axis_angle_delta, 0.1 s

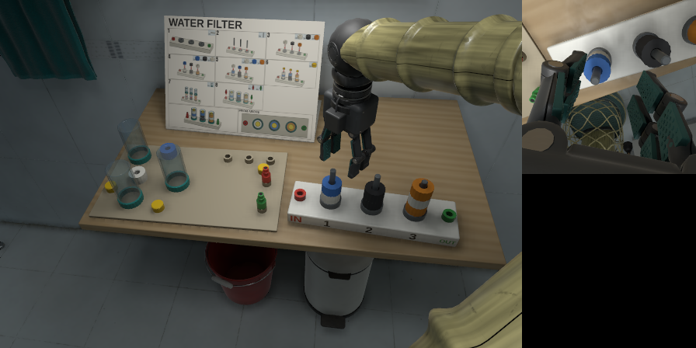R 742 -235 170, 0 -1 -100, -44 -90 1, 58. Base. Camera 159 -322 722, 63 29 -72, 36 -93 -6

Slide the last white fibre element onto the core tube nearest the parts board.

position: -0.6 5.4 -0.1; rotation: 0.24 -0.06 0.97 2.1
base: 0.0 0.0 0.0
